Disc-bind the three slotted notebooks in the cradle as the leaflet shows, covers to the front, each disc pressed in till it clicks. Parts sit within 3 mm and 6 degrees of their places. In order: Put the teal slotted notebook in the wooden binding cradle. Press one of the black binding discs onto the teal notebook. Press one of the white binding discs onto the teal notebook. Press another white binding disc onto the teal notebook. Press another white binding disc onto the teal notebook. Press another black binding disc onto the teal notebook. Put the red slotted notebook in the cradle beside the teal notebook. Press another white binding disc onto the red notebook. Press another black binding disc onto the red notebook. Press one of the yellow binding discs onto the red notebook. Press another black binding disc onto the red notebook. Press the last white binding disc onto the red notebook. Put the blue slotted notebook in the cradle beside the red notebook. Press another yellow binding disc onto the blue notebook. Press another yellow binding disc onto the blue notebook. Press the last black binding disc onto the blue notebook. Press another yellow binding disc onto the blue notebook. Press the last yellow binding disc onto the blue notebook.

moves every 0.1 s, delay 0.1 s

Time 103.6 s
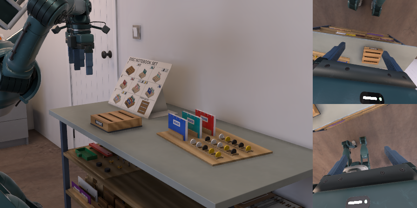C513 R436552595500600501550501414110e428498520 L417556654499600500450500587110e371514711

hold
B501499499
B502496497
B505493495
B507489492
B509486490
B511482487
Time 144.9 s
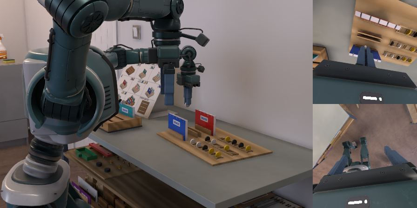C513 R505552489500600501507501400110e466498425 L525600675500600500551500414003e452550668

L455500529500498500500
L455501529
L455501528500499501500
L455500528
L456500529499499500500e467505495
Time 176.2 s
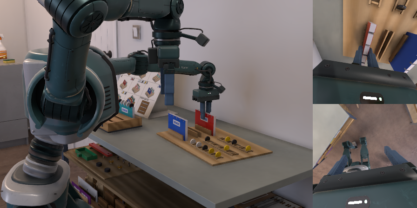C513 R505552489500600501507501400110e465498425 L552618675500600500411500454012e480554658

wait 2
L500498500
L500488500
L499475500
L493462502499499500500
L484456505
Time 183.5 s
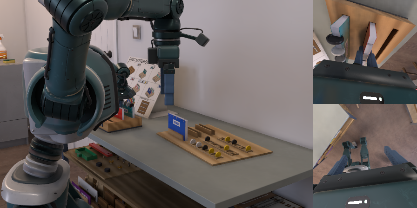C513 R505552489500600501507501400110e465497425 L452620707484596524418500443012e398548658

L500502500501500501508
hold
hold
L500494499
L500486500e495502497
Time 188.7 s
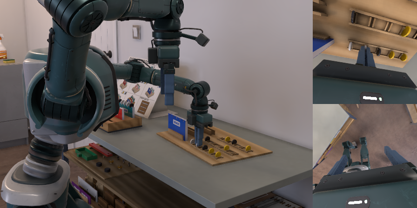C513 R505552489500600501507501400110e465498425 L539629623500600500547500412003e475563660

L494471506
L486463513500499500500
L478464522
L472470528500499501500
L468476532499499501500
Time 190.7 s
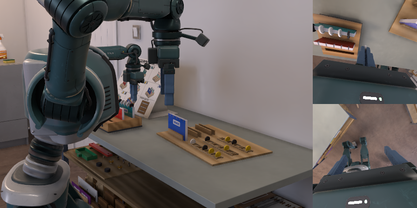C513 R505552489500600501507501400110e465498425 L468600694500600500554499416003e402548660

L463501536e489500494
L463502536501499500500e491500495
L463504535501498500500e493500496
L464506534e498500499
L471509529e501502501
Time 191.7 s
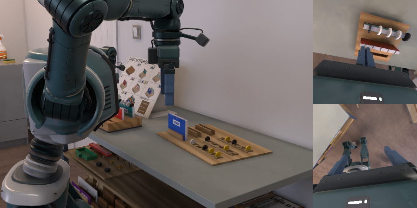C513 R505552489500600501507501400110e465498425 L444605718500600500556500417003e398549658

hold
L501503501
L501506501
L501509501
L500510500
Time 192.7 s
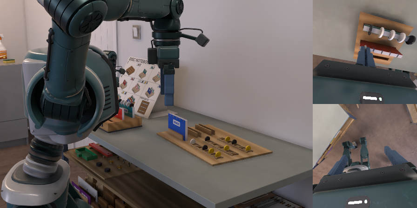C513 R505553488500600501507501400110e465498425 L444610718501600500556500417003e399549659

L500495500
L500494500
hold
hold
hold
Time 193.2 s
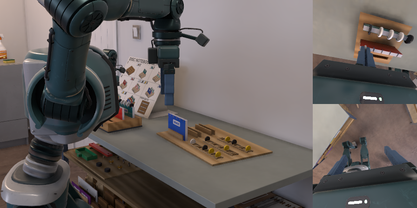C513 R505552489500600501507501400110e465498425 L444608718500600500556500417003e399549658

L500503500
L500505500
L501504500
hold
hold
L500501500500500500517
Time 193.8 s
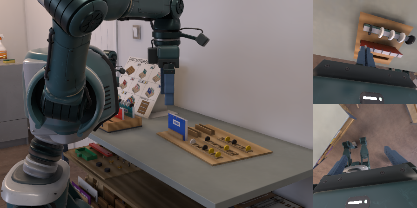C513 R505552489500600501507501400110e465498425 L444610718500600500556500417003e399549659

hold
L500501500
hold
L501494499e500503501
L502483499
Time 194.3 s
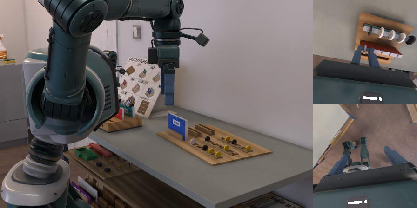C513 R505552489500600501507501400110e465497425 L444609718500600500556500417020e399550659

L508475495500501500500
L520473487501501499500
L532479479501501499500
L539489474500501499500e506501503
L543496472500501499500e511503506
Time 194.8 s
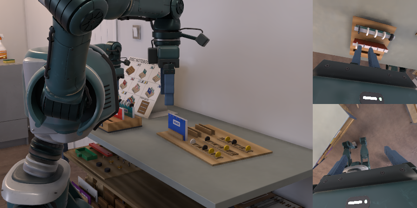C513 R505552489500600501507501400110e465498425 L455598711501600501555500417020e400548659

L544499472501501498500e513502507
L544500471e516501508
L544501471500501498500e519502509
L545501471501501498500e523503510
L544501471501501498500
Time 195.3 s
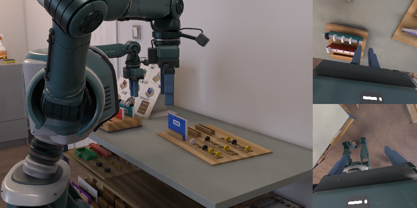C513 R505552489500600501507501400110e465498425 L479597695504600503554500416020e410549664

L544502471
L544502471501501499500
L544502471501502498500
L543503470
L544503471501501498500
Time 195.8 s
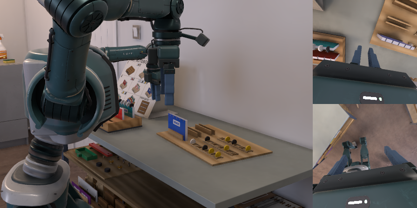C513 R505552489500600501507501400110e465498425 L503598679506600504552500414020e427550669

L544503471
L544504471500501499500
L544505471501501498500
L543505471501501498500
L543505471501501498500e542504493
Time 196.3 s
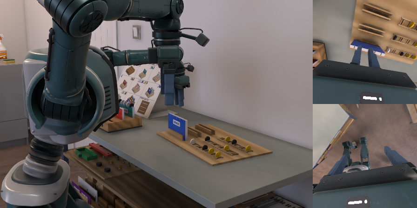C513 R505552489500600501507501400110e465498425 L528601662509599506550500414020e451553668

L543507471501501498500e542502490
L543508471501501498500e542502487
L543509471501501498500
L543510471501501498500
L541514472501501499500
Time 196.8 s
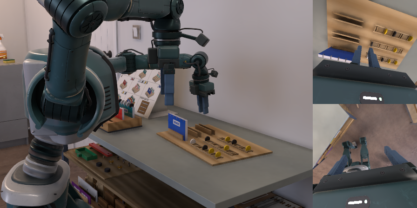C513 R505552489500600501507501400110e465498425 L552605646512599507549500413020e475555660

L541516472501501498500
L539521474501501498500
L535527477501502498500
L526530483
L514528491
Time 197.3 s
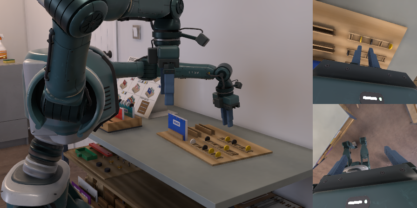C513 R505552489500600501507501400110e465498425 L573617632514599507547500412020e493561646

L505521497
L501509499500500499500
L500502500
hold
L500500501
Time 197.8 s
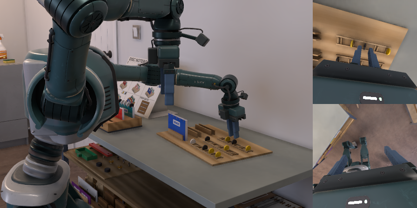C513 R505552489500600501507501400110e465498425 L575624630515599508547500412020e494563644

L501503501
L501509502
L501513501
L501512500
L500509500
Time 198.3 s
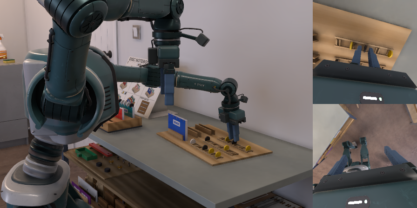C513 R505552489500600501507501400110e465498425 L576629631515599508547500412020e495565643

hold
hold
hold
L500500500501500500480
hold
hold
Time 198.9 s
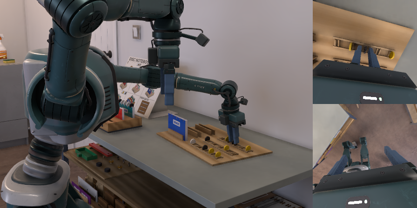C513 R505552489500600501507501400110e465498425 L575630631515599508547500412015e495566643

hold
hold
hold
L500493501
L498481502499500500500
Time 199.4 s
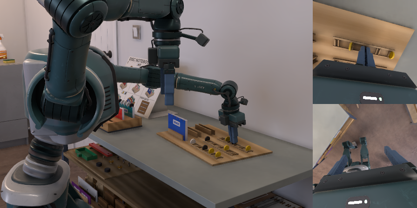C513 R505552489500600501507501400110e465498425 L576629631515599508547500412003e495565643

L491471506
L480466513499499501500
L470468520499499502500
L462474524499499503500
L459479526499499502500
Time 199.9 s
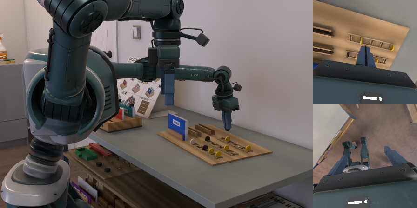C513 R505552489500600501507501400110e465498425 L565613637514599507548500412003e483558655

L457484527499499502500
L456488528499499502500
L456490528498499502500
L455491529499499503500
L455493529499499503500
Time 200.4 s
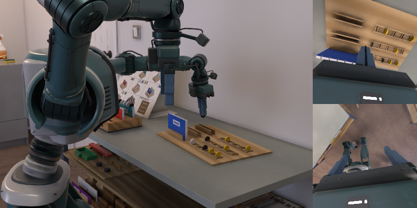C513 R505552489500600501507501400110e465498425 L541605653511599506549500413003e460555666

L455494529499499502500
L455494529499499502500
L456495528499499502500
L456496528499499502500
L455497529499499502500
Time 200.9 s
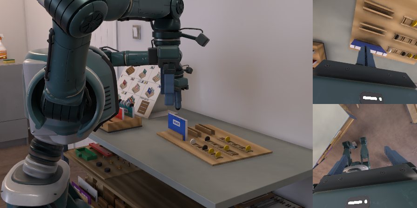C513 R505552489500600501507501400110e465498425 L517602668508600505551500414003e435551669

L455497529499499502500
L455497528499499502500e462498495
L455498529499499502500e465498492
L456499529499499501500e467497491
L455499529499498502500
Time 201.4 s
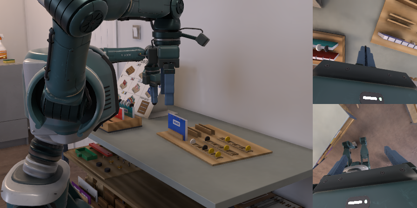C513 R505552489500600501507501400110e465498425 L492601685505600503552500415003e414549666

L455499529
L455500528499499502500
L455500528499499502500
L455500529499499502500e481499490
L456502528e485501492
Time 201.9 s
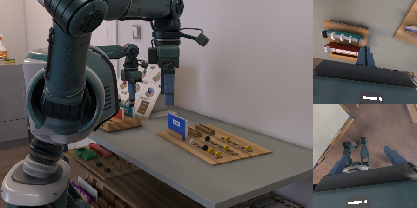C513 R505552489500600501507501400110e465498425 L467600701502600501555500416003e401547660

L456505527499499502500e488500493
L463509523e492500495
L477514515500499501500e496504498
L488513508e498503499
hold
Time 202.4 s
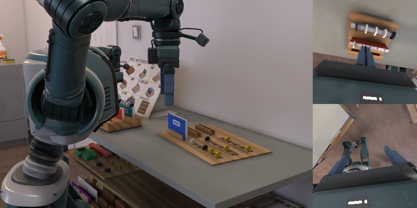C513 R505552489500600501507501400110e465498425 L448605712500600500556499417003e397548658

L499501500
hold
hold
L501502500
L501505500
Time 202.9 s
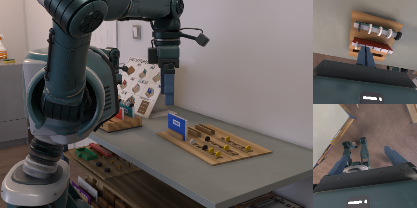C513 R505552489500600501507501400110e465498425 L448606713500600500556500417003e397548658

L501508500
L500510500
L500512500
L500512500
hold
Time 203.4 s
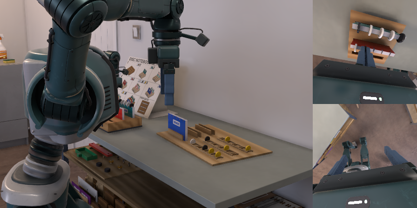C513 R505552488500600501507501400110e465498425 L448610713500600501556500417003e397548658

L500508500
L500502500
L500496500
L500495500
L500496499
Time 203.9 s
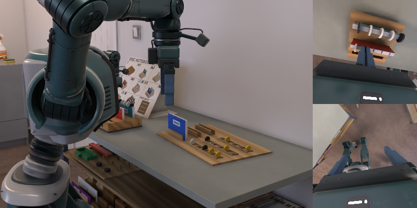C513 R505552489500600501507501400110e465498425 L448609713500600500556500417003e397548658

hold
hold
L500502500
L500504500
L500503500
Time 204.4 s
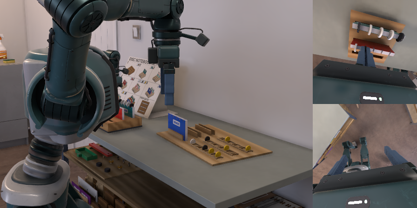C513 R505552489500600501507501400110e465498425 L448609713500600500556500417003e397547658

hold
hold
L500501500500500500517
hold
hold
hold
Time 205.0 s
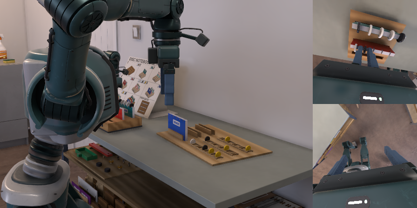C513 R505552489500600501507501400110e465498425 L448610713500600500556500417020e397548658

L501493499
L503482498e500499500
L511477492
L525479482501501499500
L537486474
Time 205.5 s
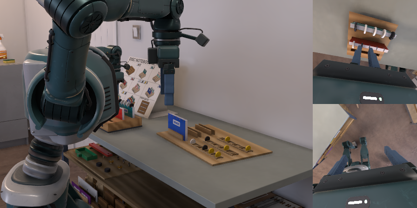C513 R505552489500600501507501400110e465498425 L454601708501600501555500417020e398546658

L543494470501501499500e511503507
L545499468500501498500
L545500468500501498500
L545500467501501499500
L545500467501501499500
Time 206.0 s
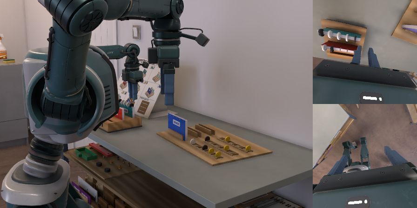C513 R505552489500600501507501400110e465498425 L478599691503600502554501416020e406547662

L545501467500501498500
L545501468500501498500e531507511
L545502468501501498500
L545502467501501498500
L545502467
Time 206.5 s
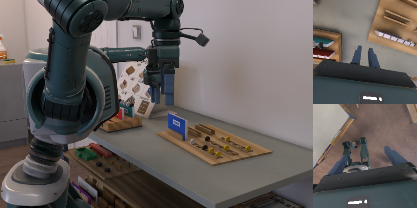C513 R505552489500600501507501400110e465498425 L503600672506600504552500415020e425549668

L545502467501501499500
L545503467501501498500
L545503467501501498500
L545503468501501498500
L544504467501501498500
